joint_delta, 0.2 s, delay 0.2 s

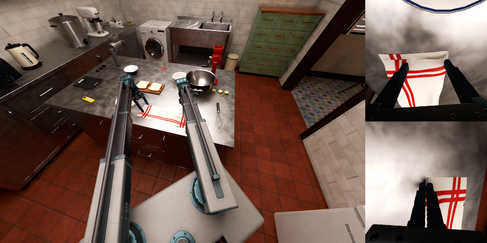R joints 19 101 104 -8 -109 -67, 538 -374 22, -35 -2 -94, -68 69 24, 3. L joints -17 207 208 14 -98 -117, 780 -121 16, -20 -19 -96, 71 -71 0, 73. Torso joints 656. Camera 26 -38 700, 54 -31 -78, -49 -87 0

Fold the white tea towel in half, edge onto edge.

R500500500500500500497 L513505505545475495501
